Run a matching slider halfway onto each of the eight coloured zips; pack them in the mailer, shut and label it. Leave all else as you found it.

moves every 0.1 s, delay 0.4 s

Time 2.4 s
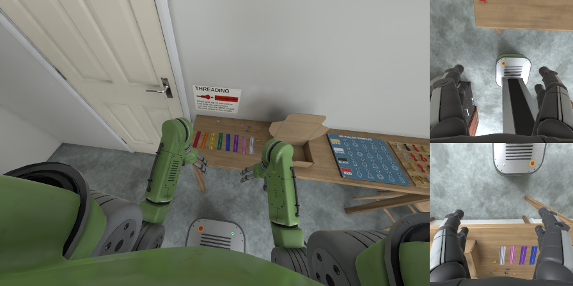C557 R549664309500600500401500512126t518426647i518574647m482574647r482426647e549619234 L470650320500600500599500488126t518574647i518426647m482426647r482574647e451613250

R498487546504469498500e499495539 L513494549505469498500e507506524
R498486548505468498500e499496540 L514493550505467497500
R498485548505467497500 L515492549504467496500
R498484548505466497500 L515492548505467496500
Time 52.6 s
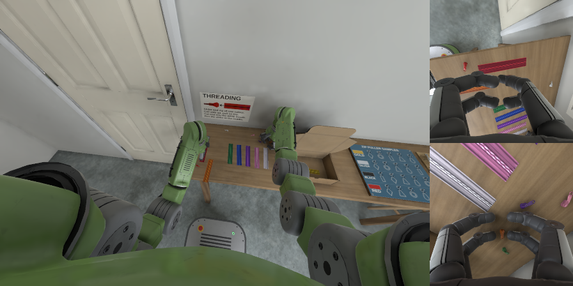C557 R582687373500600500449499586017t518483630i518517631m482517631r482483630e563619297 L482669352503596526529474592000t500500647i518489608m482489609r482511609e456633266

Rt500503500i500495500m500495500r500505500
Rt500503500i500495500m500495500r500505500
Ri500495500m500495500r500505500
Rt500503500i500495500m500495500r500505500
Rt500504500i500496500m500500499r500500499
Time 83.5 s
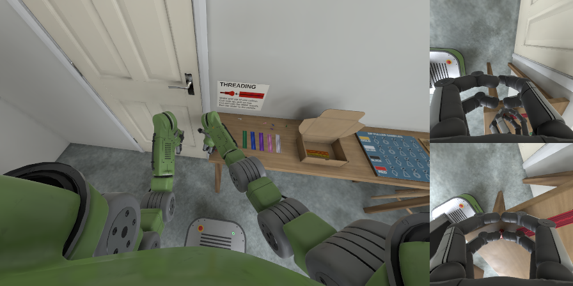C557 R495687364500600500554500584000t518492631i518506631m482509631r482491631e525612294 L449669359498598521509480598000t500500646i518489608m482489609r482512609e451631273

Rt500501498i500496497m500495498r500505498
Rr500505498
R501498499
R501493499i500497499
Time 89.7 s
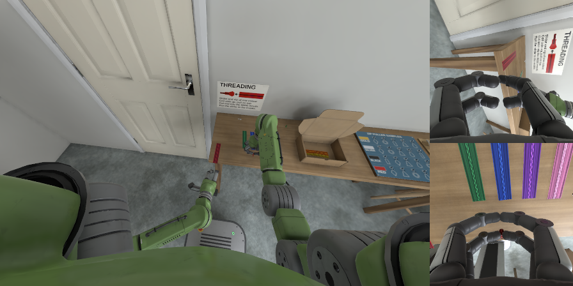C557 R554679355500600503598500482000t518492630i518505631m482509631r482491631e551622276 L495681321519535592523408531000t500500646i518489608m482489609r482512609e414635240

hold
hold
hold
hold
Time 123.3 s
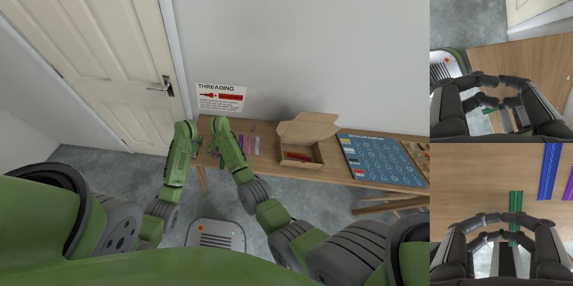C557 R503680353500600503599500489000t518493630i518507630m482509631r482491631e531624281 L473668354503597526529474592000t500499646i518489608m482489609r482512609e453634267

hold
hold
hold
R502498496
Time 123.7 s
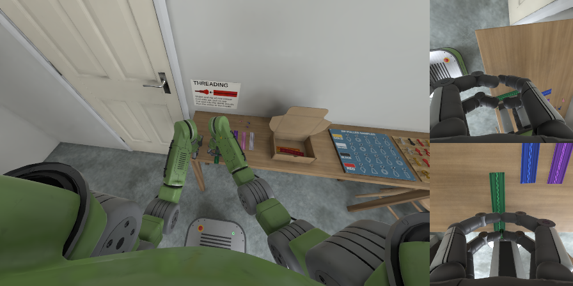C557 R503680353500600503599500489000t518493630i518507630m482509631r482491631e532624281 L473668354503597526529474592000t500499646i518489608m482489609r482512609e454634267

hold
hold
hold
hold
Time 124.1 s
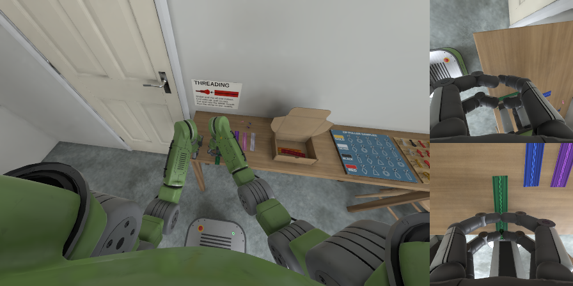C557 R504681352501600503599500489000t518493630i518507630m482509631r482491631e533624279 L473669353504597526529474592000t500499646i518489608m482489609r482512609e455634265

hold
hold
hold
R499500488 L500503487507500499500
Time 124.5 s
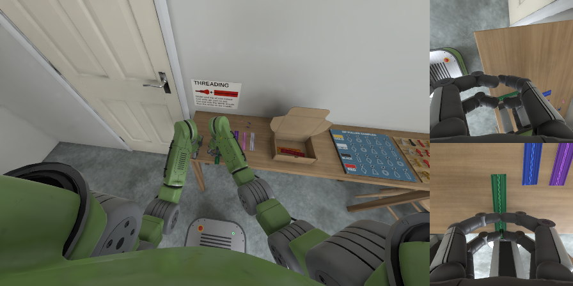C557 R504681353501600503599500489000t518493630i518507630m482509631r482491631e533624279 L473669353504597526529474592000t500499646i518489608m482489609r482512609e455634266

R496502478 L500508475514499499500
R495506474 L499512462522499498500
R497511475 L500513454527499497500
R498511481 L506513454528499496500
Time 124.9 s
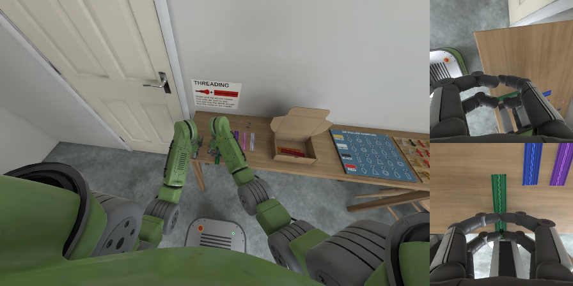C557 R503681350500600503599500489000t518493630i518507630m482509631r482491631e533625277 L473669351504596529529471591000t500499646i518489608m482489609r482512609e454635261

R499509489 L512513460528499496500
R500508496 L521513467526500496500
R500507499 L530512474523502497500
R500505500 L536511478522503497500
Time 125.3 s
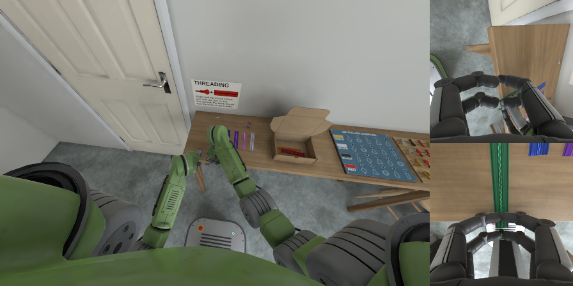C557 R502685342501600503599500489000t518493630i518507630m482509631r482491631e535629271 L474674335506579561525439575000t500499646i518489608m482489609r482512609e440636227

L539510479523503496500
L539507480523502496500
L531504484518501497500
L521502489511501498500
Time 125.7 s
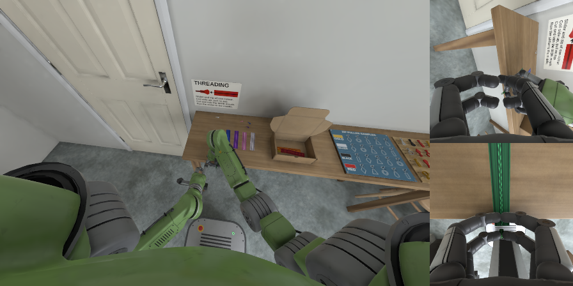C557 R502688340501600503599500489000t518493630i518507630m482509631r482491631e535630269 L485679323510552585523416549000t500499646i518489608m482489609r482512609e415633230

L510501494505501499500
hold
L500499499
hold
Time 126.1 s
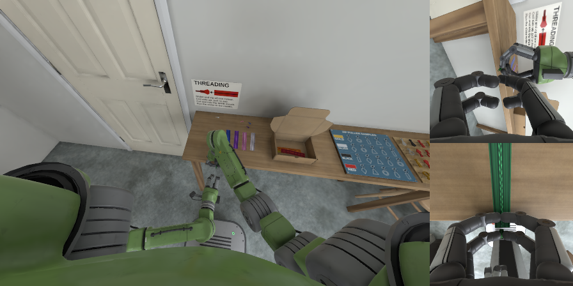C557 R501688340501600503599500489000t518493630i518507630m482509631r482491631e535630269 L498681317514527595520405524000t500499646i518489608m482489609r482512609e417638249

hold
R502500501501500500500
R502500503
R501499503
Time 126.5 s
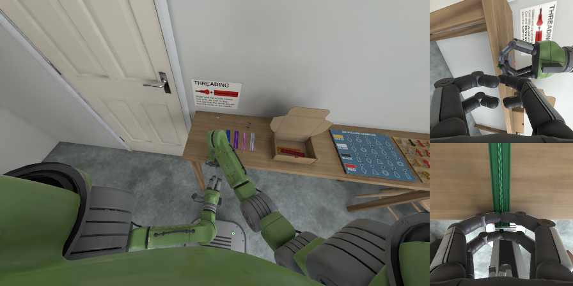C557 R502688340501600503599500489000t518493630i518507630m482509631r482491631e535630269 L499681316515526595520405523000t500499646i518489608m482489609r482512609e418639249

R501499503
R501499504
R501499503
R501499501
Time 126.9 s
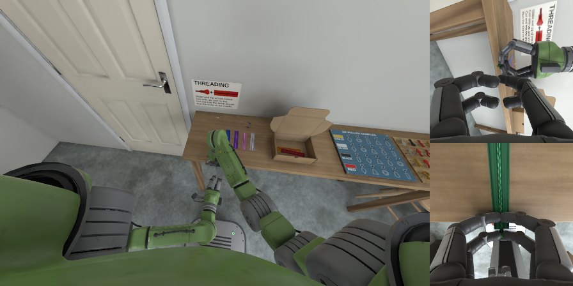C557 R502688341501600504599500489000t518493630i518507630m482509631r482491631e535630270 L499681316515526595520405523000t500499646i518489608m482489609r482512609e418638249

hold
R500500497
R500500495
R500499496
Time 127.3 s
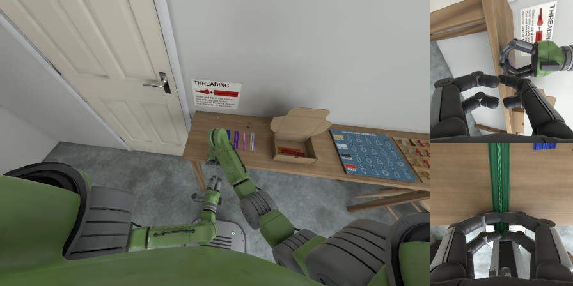C557 R502688343501600504599500489000t518493630i518507630m482509631r482491631e535629271 L499681316515526595520405523000t500499646i518489608m482489609r482512609e418638249

hold
hold
hold
R501498501 L502502509
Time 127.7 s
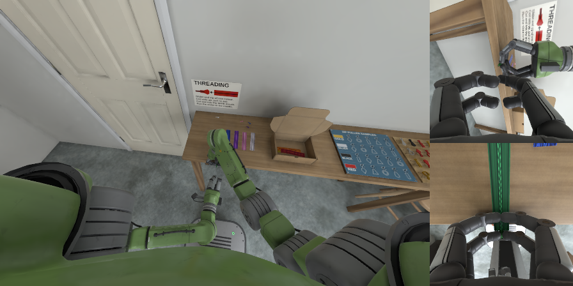C557 R502688342501600504599500489000t518493630i518507630m482509631r482491631e535630270 L499681316515526595520405523000t500499646i518489608m482489609r482512609e418638249

R501496504 L503504520
R502497509 L503505526
R502499511 L504506528
R501500510 L504505526500501500500
R501501506 L503503521
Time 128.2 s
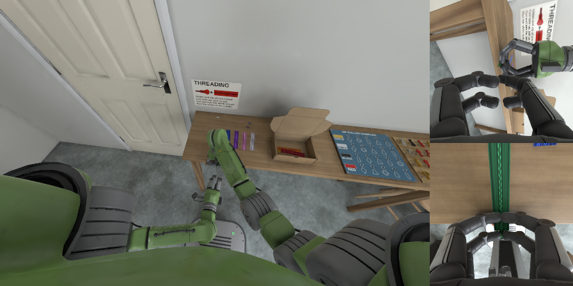C557 R502688342501600504599500489000t518493630i518507630m482509631r482491631e535629271 L499682320515526595520405523000t500499646i518489608m482489609r482512609e420639246

R501500503 L502502517
L501501514
Rt500498500i500501500m500499499r500501499 L501500507
Rt500495500i500505500m500503499r500497499 L501499502
